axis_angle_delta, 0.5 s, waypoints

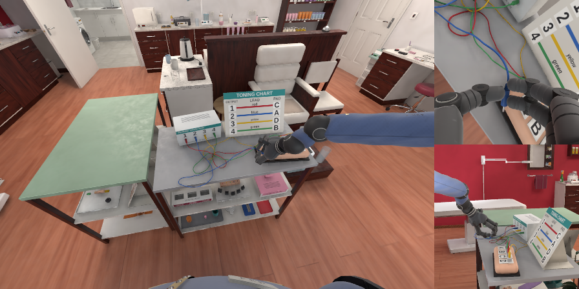R 706 -236 111, 58 23 -78, 77 -47 43, 2, tips 0 -14 159, 15 10 160, -15 11 160. Base. Camera 137 -9 744, 70 -1 -71, -2 -100 0

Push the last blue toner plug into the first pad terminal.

position: 2.9 -3.1 3.0; rotation: 0.74 -0.46 -0.50 35.2; gripper: 0.0; thumb: 0.0 1.0 -0.6; index: 0.0 -0.8 -0.5; middle: 0.0 -0.8 -0.4
base: 0.0 0.0 0.0
